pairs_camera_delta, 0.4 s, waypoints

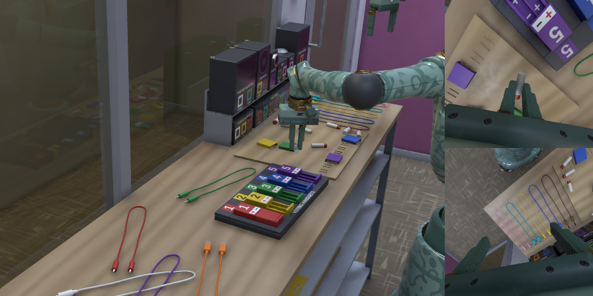R 556 -414 2106, -4 92 40, -76 23 -61, 110. L 215 -8 1757, -3 91 41, -100 -2 -4, 13. Base. Camera 1555, 4 -91 -40

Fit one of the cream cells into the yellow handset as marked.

R: position x=+0 y=+0 z=+0 rotation rx=+0.1 ry=+0.0 rz=+0.0 | L: position x=-38 y=+60 z=-140 rotation rx=+0.5 ry=-26.9 rz=-11.5 grip=-5 | base forward=+0 left=+0 turn_left=+0.0
